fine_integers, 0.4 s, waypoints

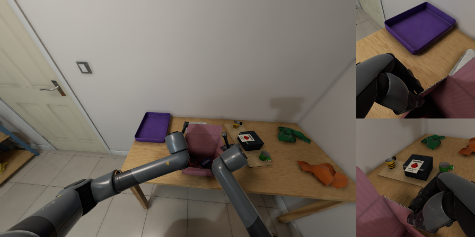R 514 -267 943, 61 26 -75, 21 -96 -15, 0, tips 16 38 124, 24 52 125, 6 53 124, -14 42 56. L 542 -41 942, 28 -57 -77, -51 -77 39, 0, tips 16 -37 124, 24 -53 125, 6 -55 124, -13 -53 121. Base. Camera 134 -3 1485, 76 -3 -65, -4 -100 0
51351,-26727,94296,-27438,-2215,-9788,0,1646,3791,12352,2392,5214,12503,560,5270,12445,-1351,4234,5648,54189,-4113,94159,24750,-5893,5819,26,1623,-3722,12408,2403,-5331,12502,560,-5465,12441,-1306,-5252,12112,0,0,0

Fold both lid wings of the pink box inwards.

50881,-24762,93744,-27626,1048,-10928,0,1760,4764,12029,2297,4667,12303,560,4821,12244,-1341,4239,5639,53193,-5703,93671,24410,-2991,7171,0,1805,-5113,11979,2308,-4589,12221,560,-5338,12370,-1310,-5004,12032,-9,0,-3
